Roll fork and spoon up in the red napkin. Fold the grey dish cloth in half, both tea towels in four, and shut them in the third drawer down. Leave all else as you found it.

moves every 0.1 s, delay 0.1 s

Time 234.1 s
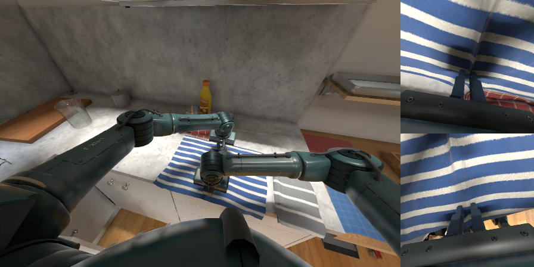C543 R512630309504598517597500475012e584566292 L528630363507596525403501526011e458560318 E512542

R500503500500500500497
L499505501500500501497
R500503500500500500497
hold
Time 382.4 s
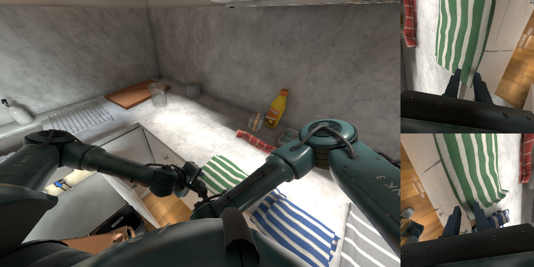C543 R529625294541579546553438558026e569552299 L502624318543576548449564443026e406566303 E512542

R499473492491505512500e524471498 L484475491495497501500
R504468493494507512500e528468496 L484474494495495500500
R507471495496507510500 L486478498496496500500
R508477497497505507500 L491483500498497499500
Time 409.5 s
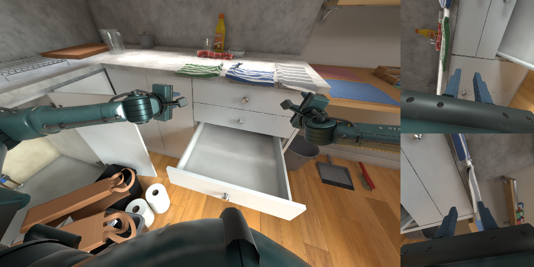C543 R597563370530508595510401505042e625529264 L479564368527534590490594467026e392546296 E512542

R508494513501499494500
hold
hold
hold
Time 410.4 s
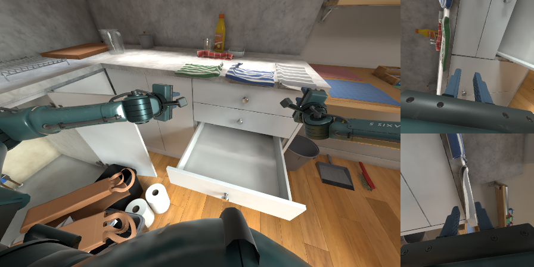C543 R601561377529499596500400499032e624530267 L479564368527534590490594467026e392545296 E512542

R502504509510500496500e493513512
R503503511512500496500e492516513
R504501513512500496500e491516513
R504498514512500496500e489513514
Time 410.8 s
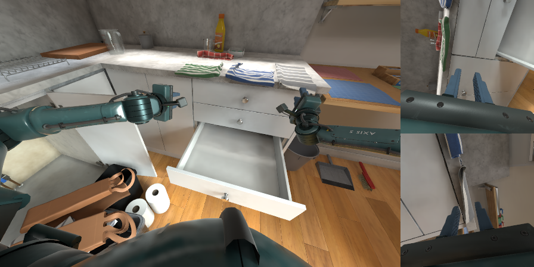C543 R602562381529483594495401484032e621535271 L479564368527534590490594467026e392546296 E512542

R505499513510500497500
R504499512508500498500
R503498510506500498500
R502498507505500498500
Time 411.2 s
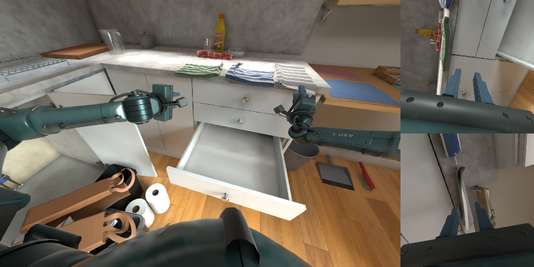C543 R603562387528469591491405470032e616541277 L479564368527534590490594467026e392546296 E512542

R502499504
hold
R500500500
hold
hold
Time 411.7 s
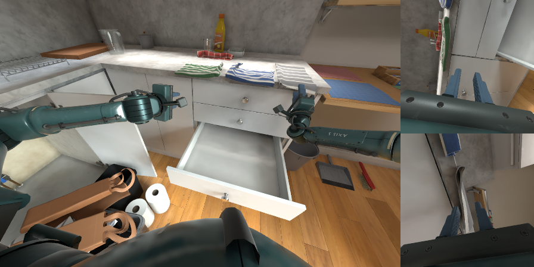C543 R604561388527465590490406467032e614542279 L479564369527534590490594467026e392546296 E512542

R500499501
R501498503
R501497504
R501496504
R502496504
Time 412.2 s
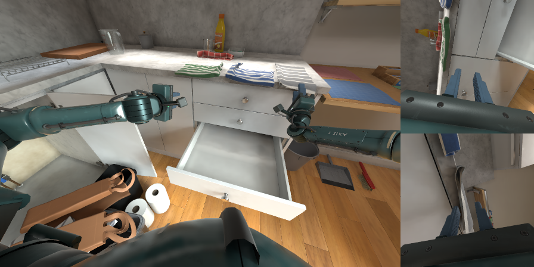C543 R604561389527465590490406467032e614542279 L479564368527534590490594467026e392546296 E512542

R502497504
R501497503
R501497503
R501497504
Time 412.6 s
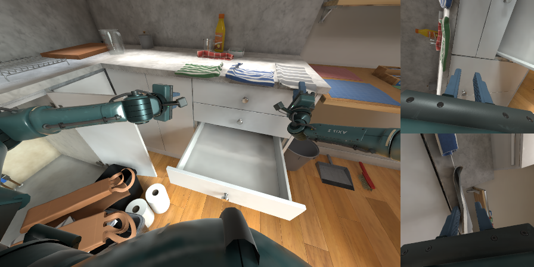C543 R604559391527465590490406467032e614542279 L479564368527534590490594467026e392546296 E512542

R501497504499500500500
R501497503
R501497503
R501499502
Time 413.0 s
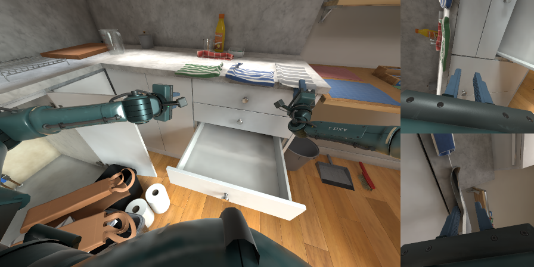C543 R605558392527466590490406468032e613541280 L479564369527534590490594467026e392546296 E512542

hold
hold
R500500500500500500492
hold
R500500501500500500492
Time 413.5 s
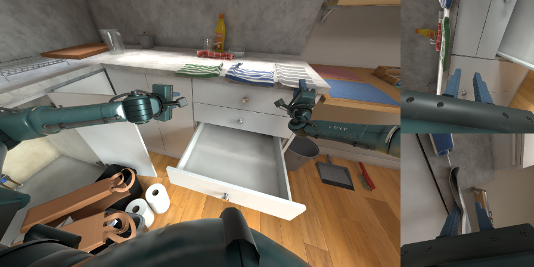C543 R605557393527466590490406468031e613541280 L479564368527534590490594467026e392546296 E512542

R500500501500500500492
R500500500
R500500500500500500493
hold
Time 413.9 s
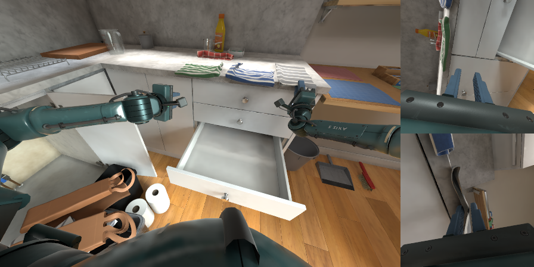C543 R605557393527466590490406468016e613541280 L479564368527534590490594467026e392546296 E512542

R500500500500500500497
hold
R500500500500500500497
hold
